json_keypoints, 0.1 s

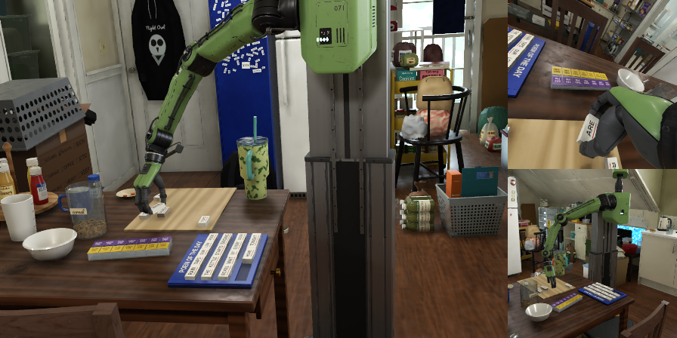R 67 -596 76, -8 12 -99, 94 -32 -11, 51, tips 15 13 124, 24 79 125, 7 79 125, -10 42 57. Base. Camera 1499 257 653, -90 -32 -28, -32 95 -7
{"arm": {"points": [76.5, -610.0, 194.8, 33.9, -584.7, 79.9, 100.9, -607.6, 72.1], "thumb": [15.1, 12.6, 124.4], "index": [24.1, 78.7, 125.3], "middle": [6.5, 78.9, 125.0], "ring": [-9.9, 41.6, 56.6]}, "base": [0.0, 0.0, 0.000]}

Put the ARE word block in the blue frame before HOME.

{"arm": {"points": [78.9, -614.5, 208.2, 40.4, -587.0, 94.4, 93.7, -603.9, 86.3], "thumb": [15.8, 25.9, 122.5], "index": [23.5, 71.7, 124.6], "middle": [6.3, 72.5, 123.6], "ring": [-9.9, 41.7, 56.3]}}
